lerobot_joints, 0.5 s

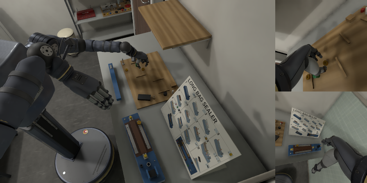R joints 116 15 -82 111 81 -98 94, 440 30 439, 0 0 -100, 100 0 0, 96, tips 15 -12 123, 21 106 124, 4 106 125, -13 107 122, -28 104 102. L joints -15 51 17 95 32 -60 36, 434 588 56, -1 -1 -100, -80 -61 1, 21, tips 15 -22 124, 15 -71 126, 6 -44 74, -10 -40 66, -21 -39 60. Torso joints 810. Camera 728 -245 931, -24 55 -80, 95 30 -8
{"right_j1.pos": 115.5, "right_j2.pos": 15.5, "right_j3.pos": -82.3, "right_j4.pos": 110.7, "right_j5.pos": 81.2, "right_j6.pos": -98.1, "right_j7.pos": 93.8, "right_grip.pos": 100, "right_thumb_x.pos": 14.9, "right_thumb_y.pos": -12.0, "right_thumb_z.pos": 123.1, "right_index_x.pos": 21.1, "right_index_y.pos": 105.6, "right_index_z.pos": 124.2, "right_middle_x.pos": 3.9, "right_middle_y.pos": 106.3, "right_middle_z.pos": 125.3, "right_ring_x.pos": -12.5, "right_ring_y.pos": 106.7, "right_ring_z.pos": 121.6, "right_little_x.pos": -28.1, "right_little_y.pos": 104.3, "right_little_z.pos": 102.2, "left_j1.pos": -14.8, "left_j2.pos": 51.2, "left_j3.pos": 16.5, "left_j4.pos": 94.7, "left_j5.pos": 32.1, "left_j6.pos": -60.3, "left_j7.pos": 36.1, "left_grip.pos": 21, "left_thumb_x.pos": 15.2, "left_thumb_y.pos": -21.9, "left_thumb_z.pos": 124.4, "left_index_x.pos": 15.2, "left_index_y.pos": -71.2, "left_index_z.pos": 125.7, "left_middle_x.pos": 6.4, "left_middle_y.pos": -43.6, "left_middle_z.pos": 74.2, "left_ring_x.pos": -9.8, "left_ring_y.pos": -40.2, "left_ring_z.pos": 66.0, "left_little_x.pos": -21.1, "left_little_y.pos": -39.2, "left_little_z.pos": 59.7, "t1.pos": 809.6}

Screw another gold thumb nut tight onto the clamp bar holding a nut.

{"right_j1.pos": 115.5, "right_j2.pos": 15.5, "right_j3.pos": -82.3, "right_j4.pos": 110.6, "right_j5.pos": 81.2, "right_j6.pos": -98.1, "right_j7.pos": 93.8, "right_grip.pos": 100, "right_thumb_x.pos": 14.9, "right_thumb_y.pos": -12.0, "right_thumb_z.pos": 123.1, "right_index_x.pos": 21.1, "right_index_y.pos": 105.6, "right_index_z.pos": 124.3, "right_middle_x.pos": 3.9, "right_middle_y.pos": 106.3, "right_middle_z.pos": 125.3, "right_ring_x.pos": -12.6, "right_ring_y.pos": 106.7, "right_ring_z.pos": 121.6, "right_little_x.pos": -28.2, "right_little_y.pos": 104.3, "right_little_z.pos": 102.2, "left_j1.pos": -14.7, "left_j2.pos": 50.6, "left_j3.pos": 16.0, "left_j4.pos": 93.4, "left_j5.pos": 31.2, "left_j6.pos": -58.9, "left_j7.pos": 35.8, "left_grip.pos": 21, "left_thumb_x.pos": 15.3, "left_thumb_y.pos": -22.0, "left_thumb_z.pos": 124.4, "left_index_x.pos": 15.1, "left_index_y.pos": -71.2, "left_index_z.pos": 125.8, "left_middle_x.pos": 6.5, "left_middle_y.pos": -43.9, "left_middle_z.pos": 74.3, "left_ring_x.pos": -9.9, "left_ring_y.pos": -40.4, "left_ring_z.pos": 65.5, "left_little_x.pos": -20.9, "left_little_y.pos": -39.2, "left_little_z.pos": 59.8, "t1.pos": 809.5}
